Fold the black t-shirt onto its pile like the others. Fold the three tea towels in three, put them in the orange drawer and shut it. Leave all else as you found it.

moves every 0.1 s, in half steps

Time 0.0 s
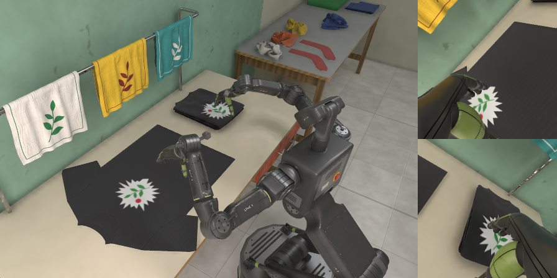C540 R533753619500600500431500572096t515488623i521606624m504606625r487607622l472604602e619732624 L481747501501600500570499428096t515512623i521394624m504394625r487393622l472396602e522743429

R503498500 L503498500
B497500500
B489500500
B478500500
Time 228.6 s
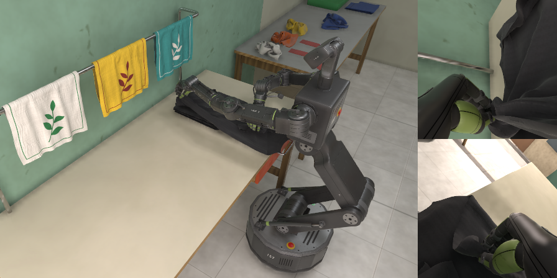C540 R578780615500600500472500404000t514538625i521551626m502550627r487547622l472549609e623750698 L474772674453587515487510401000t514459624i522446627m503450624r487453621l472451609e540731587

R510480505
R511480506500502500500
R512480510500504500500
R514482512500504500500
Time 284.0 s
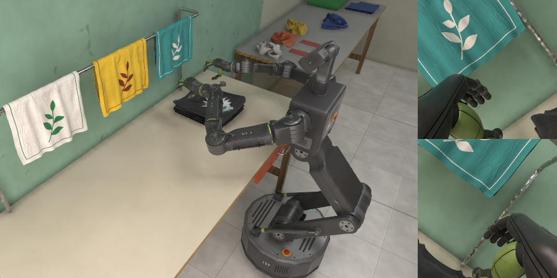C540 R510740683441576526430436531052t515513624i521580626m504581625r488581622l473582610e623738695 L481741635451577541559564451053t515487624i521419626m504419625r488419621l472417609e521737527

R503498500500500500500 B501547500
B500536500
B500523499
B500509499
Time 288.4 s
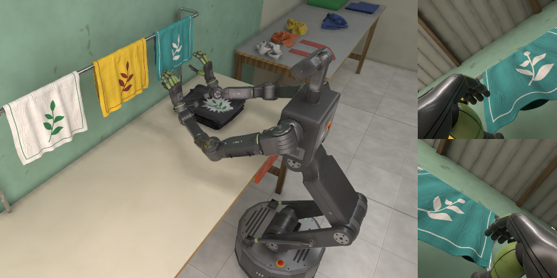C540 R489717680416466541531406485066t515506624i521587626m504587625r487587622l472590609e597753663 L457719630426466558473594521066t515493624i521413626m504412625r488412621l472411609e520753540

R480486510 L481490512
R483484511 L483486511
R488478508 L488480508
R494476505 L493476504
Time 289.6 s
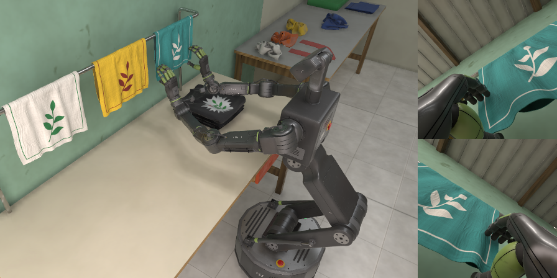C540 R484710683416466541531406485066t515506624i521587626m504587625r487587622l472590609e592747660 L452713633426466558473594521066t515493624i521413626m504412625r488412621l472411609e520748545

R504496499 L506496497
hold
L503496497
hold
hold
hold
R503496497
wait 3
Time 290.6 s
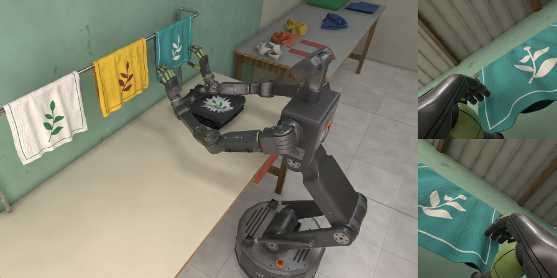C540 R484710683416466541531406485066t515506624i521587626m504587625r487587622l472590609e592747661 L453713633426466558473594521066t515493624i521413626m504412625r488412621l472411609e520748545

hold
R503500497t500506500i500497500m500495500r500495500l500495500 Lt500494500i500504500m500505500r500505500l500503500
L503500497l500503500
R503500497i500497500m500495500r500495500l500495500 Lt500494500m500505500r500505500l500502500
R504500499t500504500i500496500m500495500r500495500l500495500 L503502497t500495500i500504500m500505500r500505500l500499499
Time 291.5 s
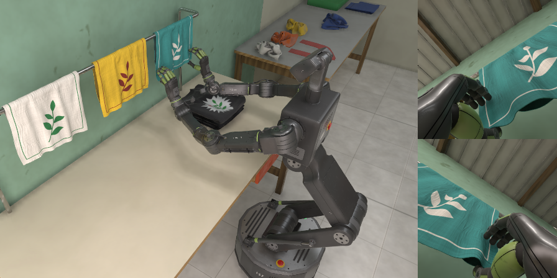C540 R484711682416466541531406485046t515516624i521579626m504576625r488576622l472577609e592748661 L453714632426466558473594521045t515483624i521422626m504424625r488424621l473414610e520748545

Rt500504500i500495500m500495500r500495500l500495500 L503500497t500496500i500505500m500505500r500505500
R503500497t500504500i500494500m500495500r500495500l500495500 L503500497t500496500i500506500m500505500r500504500
R503500497t500504500i500494500m500495500r500495500l500495500 L503500497t500496500i500506500m500505500r500504500
R504500499t500504500i500494500m500495500r500495500l500495500 L503500500t500496500i500506500m500505500r500504500
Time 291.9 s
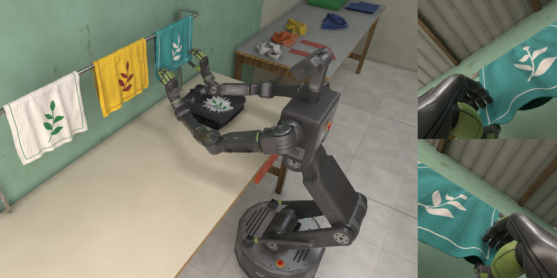C540 R484712682416466541531406485035t515521624i521572626m504570625r488570622l472571609e592748660 L453715632426466558473594521034t515478624i521429626m504430625r488429621l472410609e520749545

R504500499t500504500i500494500m500495500r500495500l500495500 L503500500t500496500i500507500m500505500r500504500
Rt500504500i500494500m500495500r500495500l500495500 L504500499t500496500i500506500m500505500r500504500
R503500497t500505500i500493500m500495500r500495500l500495500 Lt500496500i500507500m500505500r500504500
R503500497t500505500i500493500m500495500r500495500l500495500 L503500497t500496500i500507500m500506500r500504500
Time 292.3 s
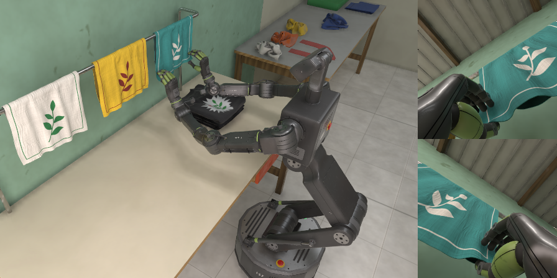C540 R484713682416466541531406485023t515526624i521564626m504563625r488563622l472565609e592749660 L453715632426466558473594521022t515474624i521437626m504436626r488434621l472410609e520749545

R503500497t500505500i500493500m500495500r500495500l500495500 L503500497t500496500i500507500m500506500r500504500
R503500500t500505500i500493500m500495500r500495500l500495500 Lt500496500i500507500m500506500r500504500
R503500500t500505500i500493500m500495500r500495500l500495500 L503500497t500496500i500507500m500506500r500504500
R503500497t500505500i500493499m500495500r500495500l500495500 L503500497t500496500i500507500m500506500r500504500
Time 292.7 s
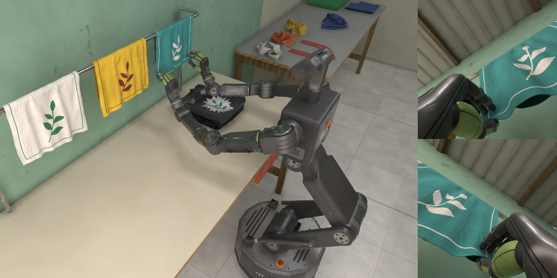C540 R484713682416466541531406485010t515532624i521556626m504557625r488557622l472558609e592749660 L453716632426466558473594521009t516469624i521445626m504444626r488439621l472410609e520749545

Rt500505500i500493499m500495500r500495500l501495500 Lt499496500i500507499m500506500r500504500
Rt500505500i500494499m500495500r500495500l501495500 Lt499496500i500507498m500506500r500504500
Rt500505500i501495499m500495500r500495500l500495500 Lt500496500m500506500r500504500
Rt500505500i500496499m500495500r500495500l500495500 Lt500495500m500505499r499504500
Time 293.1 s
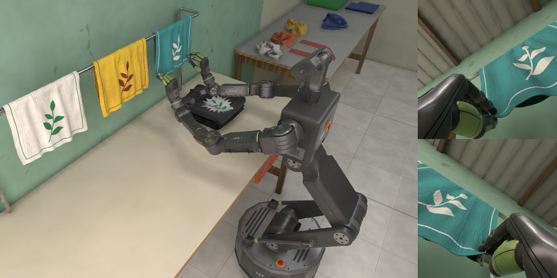C540 R484714682416466541531406485000t515536625i521550625m504551626r487551622l472552609e592749660 L453716632426466558473594521000t515465625i521452625m504451626r488444621l472410609e520749545

Rt500506500m500494500r500495500l500496500 Lt500495500r499504500
Rt500507500 Lt500494500r500505500
Rt500509499i500496499 Lt500493499r500505500
Rt501512496i500494498m501496498 Lt500491499r500505500
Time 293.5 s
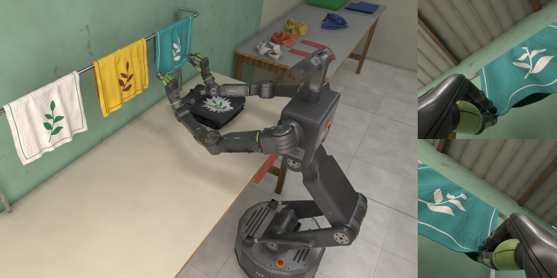C540 R484714682416466541531406485000t515538626i521551626m504549627r487547622l472549609e592749660 L453716632426466558473594521000t515463626i522450625m503452626r487450622l472410609e520749545

Rt502526489i498486494m501492495 Lt501488496i499504498m501503498r500504500
Rt504539480i497479490m501488493 Lt503475489i498512495m501507496l501501500
Rt506542477i498478489m501488493 Lt505463480i497520491m502511494
Lt505462479i497522490m501512494l500502500
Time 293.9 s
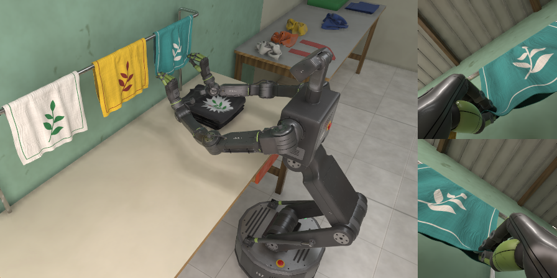C540 R484714682416466541531406485000t514541625i521550625m506548626r487547622l472549609e592749660 L453716632426466558473594521000t515458624i522449626m502454625r488453622l473411609e520749545

Ll500502501
Rt506538478 Li497522489l500503501
Lt505463479
Ll501500500
Ll500499500
hold
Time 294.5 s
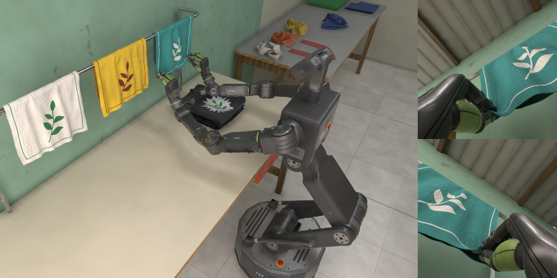C540 R484714682416466541531406485000t514542625i521550625m505548626r487547622l472549609e592749660 L453716632426466558473594521000t515458624i522449626m506453626r488453621l472413610e520749545

Ll500499500
R513496494 L512494492
R529492484499500499500 L526490481499500499500
R546484477496500496500 L542482469496500496500
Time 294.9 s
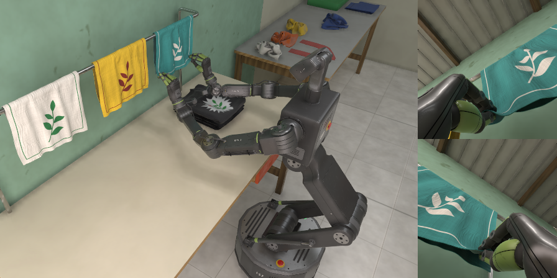C540 R488713680415467542529405486000t514542625i521550625m505548626r487547622l472549609e596751663 L456715630425468558475595520000t515458624i522449626m506453626r488453621l472412610e520751540

R561476469496500493500 L556470460495500494500
R565464465496500490500 L561458457493500493500
R562454465495500488500 L560448462492500491500
R552444468495500488500 L552440468491500490500
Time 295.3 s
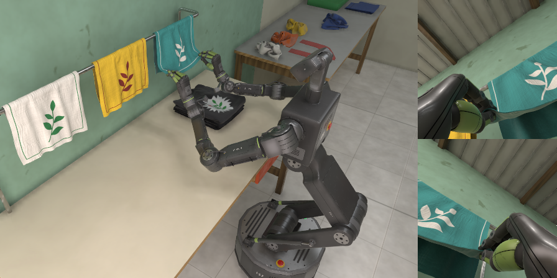C540 R501705673413476543521403490000t514542625i521550626m505548626r487547622l472549609e610757670 L469706621423476560481597515000t515458624i522449626m506453626r488453621l472412610e519756525

R544436471494500487500 L547434471492500488500
R538426473494500487500e515486516 L541428474492500488500m499511493e493486477
R535424479494500487500e506470522 L534426477489500488500e485470484
R529418482494500484500e500456524 L529420482488500487500e479456489
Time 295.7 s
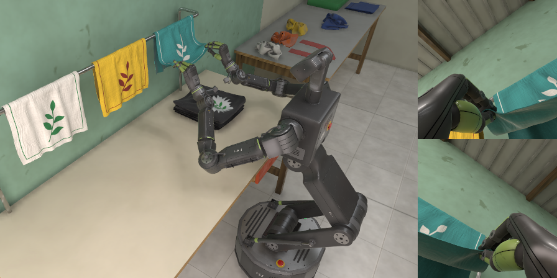C540 R509690668411488544511401495000t515542624i521551626m505549626r487547622l472549609e614754674 L477691616422488561491599507000t515457624i522449626m505453626r488453621l472412610e517754519

R526418484492500483500e496442525 L528418483489500485500e476444495
R522416485491500481500e490430525 L525416486488500484500e475430496
R519418488491500481500e490422522 L520418490487500485500t505465480e475420499
R513416491491500481500e485412516 L515416492487500482500
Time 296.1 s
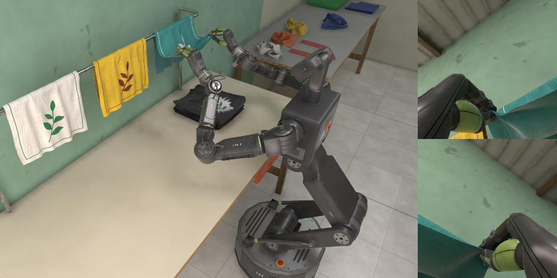C540 R513672665410503544498400501000t515544624i521551626m505549627r488547622l472549609e612739679 L481673614421503561502600498000t515457624i522449626m505453626r488453621l472412610e512739518

R507416496490500480500 L507416493487500482500
R503416497490498480500t505535480 L503416497487500482500
R501416499490498480500 L503414500485502481500
R501426499491500481500 L504426499487502482500
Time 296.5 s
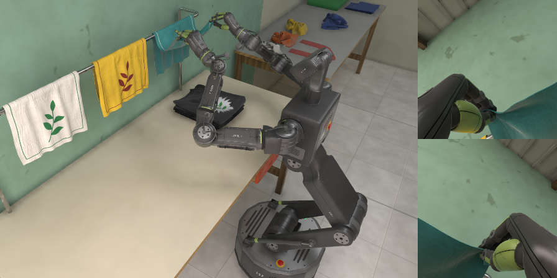C540 R514655665412520543482402509000t514544624i521551626m505549627r487547622l472549609e609720680 L481656614423520560516598487000t515457624i522448626m505452626r488453621l472412610e509719521

R503444497492500485500e492434491 L506444497491500487500e504436513
R503468497496500493500 L504466499495500494500e503464503
L501486499
hold
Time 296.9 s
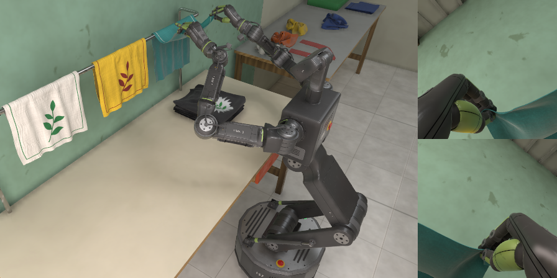C540 R514650665413525543477403511000t514544624i522551626m505549627r487547622l472549609e608710679 L482650613424526560520597484000t515456624i522448626m505452626r488453621l472412610e510710522

R501498499500500500500
hold
hold
hold
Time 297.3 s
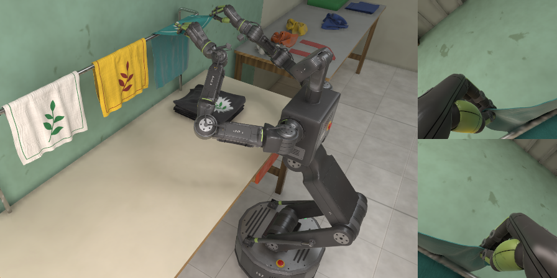C540 R514650665413525543477403511000t514544624i522551626m505549627r487547622l472549609e608710679 L482650613424525560520597484000t515456624i522448626m505452626r488453621l472412610e510710522

hold
hold
hold
R501498499
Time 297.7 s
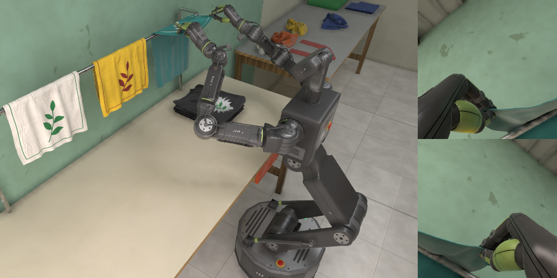C540 R514650665413525543477403511000t514544624i522551626m505549627r487547622l472549609e608710679 L482651613424525560520597484000t515456624i522448626m505452626r488453621l472412610e510710522

hold
hold
hold
hold
hold
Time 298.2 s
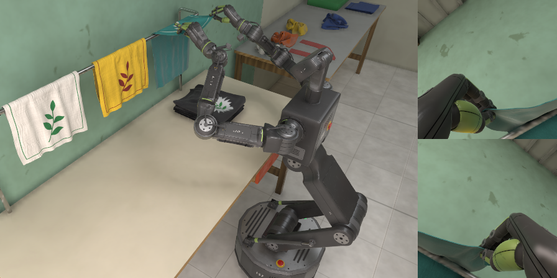C540 R514650665413525543477403511000t514544624i522551626m505549627r487547622l472549609e608710679 L482651613424525560520597484000t515456624i522448626m505452626r488453621l472412610e510710522

B497500500
B489500500
B478500500
R513492494500500500500 L512492492500500500500 B467500500
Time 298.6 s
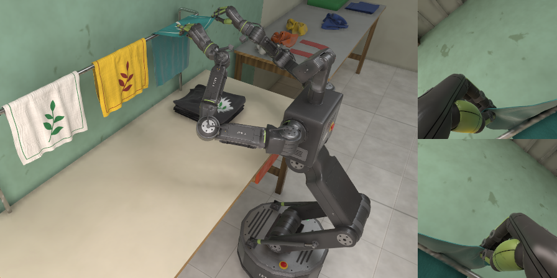C540 R518650662413526543477403512000t514544624i522551626m505549627r487547622l472549609e612710677 L486651611424526560520597484000t515456624i522448626m505452626r488453621l472412610e514710519

B458500500
B450500500
B444501500
B439501499
